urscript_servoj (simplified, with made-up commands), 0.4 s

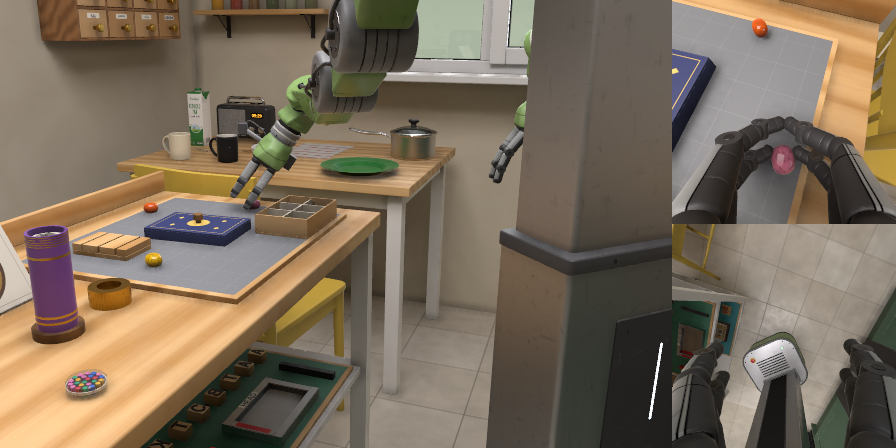R joints 16 -37 62 94 110 162 -153, 367 -272 105, 4 2 -100, -40 -91 -3, 126, tips 18 -74 147, 18 74 147, -18 74 147, -18 -74 147. L joints -11 36 17 34 118 94 -40, 693 221 37, 25 51 -82, 89 -45 0, 0, tips 18 6 146, 18 -6 146, -18 -19 147, -18 17 146. Torso joints 763. Base. Camera -620 578 377, 88 -38 -29, -40 -92 0
right: servoj([0.2785, -0.6503, 1.0878, 1.6481, 1.9145, 2.8196, -2.6767])
right: rq_move(0)
right: set_thumb([0.018, -0.074, 0.147])
right: set_index([0.018, 0.074, 0.147])
right: set_middle([-0.018, 0.074, 0.147])
right: set_ring([-0.018, -0.074, 0.147])
left: servoj([-0.1879, 0.6244, 0.2944, 0.5942, 2.0598, 1.6321, -0.6902])
left: rq_move(255)
left: set_thumb([0.018, 0.006, 0.146])
left: set_index([0.018, -0.006, 0.146])
left: set_middle([-0.018, -0.019, 0.147])
left: set_ring([-0.018, 0.017, 0.146])
set_torso([0.763])
set_base([0.000, 0.000, 0.0000])

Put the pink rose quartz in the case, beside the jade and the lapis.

right: servoj([0.2789, -0.6515, 1.0879, 1.6495, 1.9148, 2.8195, -2.6769])
left: servoj([-0.1914, 0.5587, 0.4005, 0.6460, 2.0104, 1.7570, -0.7717])
left: set_thumb([0.018, 0.005, 0.145])
left: set_index([0.018, -0.002, 0.144])
left: set_middle([-0.018, -0.014, 0.145])
left: set_ring([-0.018, 0.011, 0.145])
set_base([0.000, 0.000, -0.0003])
